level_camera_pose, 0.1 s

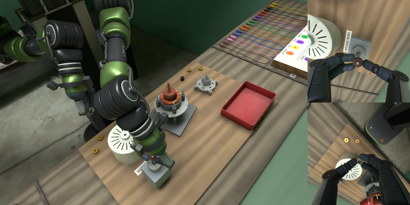R -263 464 394, 0 100 0, -5 0 100, 6, tips 0 -12 145, 12 10 146, -12 12 146. L -60 519 235, -2 100 2, 80 3 -59, 13, tips 0 15 129, 12 -16 130, -12 -14 130. Base. Camera 658, -9 75 65, 99 11 0
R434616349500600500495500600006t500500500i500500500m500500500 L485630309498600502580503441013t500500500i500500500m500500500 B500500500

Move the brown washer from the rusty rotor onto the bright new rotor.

R434616349500600500495500600000t500503499i500496499m500496499 L485634309498600502580503441000t500498498i500502499m500502499
